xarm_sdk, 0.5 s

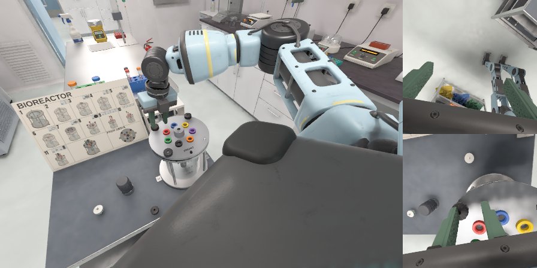R 533 -299 235, 14 8 -99, -23 -97 -11, 35. L 307 410 387, 0 0 -100, 0 -100 0, 110. Base. Head -49 45. Camera 129 -62 622, 46 -53 -71, -76 -65 0
right.set_servo_cartesian([533.0, -298.8, 235.0, -173.5, -6.5, -14.1])
right.set_gripper_position(274)
left.set_servo_cartesian([306.9, 409.7, 386.6, 180.0, -0.1, 0.1])
left.set_gripper_position(850)
base.move(0.0, 0.0, 0.0)
head.move(-49.1, 45.4)

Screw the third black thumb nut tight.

right.set_servo_cartesian([536.8, -281.3, 238.0, -179.7, -0.1, -13.6])
right.set_gripper_position(279)
left.set_servo_cartesian([308.2, 410.5, 386.1, 179.9, 0.0, 0.1])
base.move(-0.1, 0.4, 0.1)
